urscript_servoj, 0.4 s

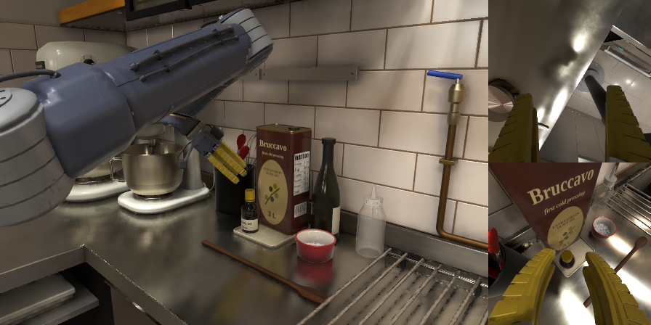R joints 113 27 -132 90 -138 111 -77, 683 -372 185, 16 -69 -71, -98 -17 -5, 51. L joints 115 54 -94 132 -105 113 -142, 400 250 283, 0 0 -100, -4 -100 0, 110. Camera -278 -540 453, 96 16 -24, 16 -99 -1
servoj([1.9664, 0.4788, -2.3048, 1.5698, -2.4014, 1.9356, -1.3421]) # right
rq_move(136) # right
servoj([2.0140, 0.9498, -1.6413, 2.3072, -1.8268, 1.9690, -2.4734]) # left
rq_move(0) # left

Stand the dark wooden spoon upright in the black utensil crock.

servoj([1.9682, 0.6936, -2.1847, 1.6806, -2.2937, 1.9706, -1.2630]) # right
rq_move(138) # right
servoj([2.0144, 0.9498, -1.6420, 2.3072, -1.8274, 1.9699, -2.4743]) # left
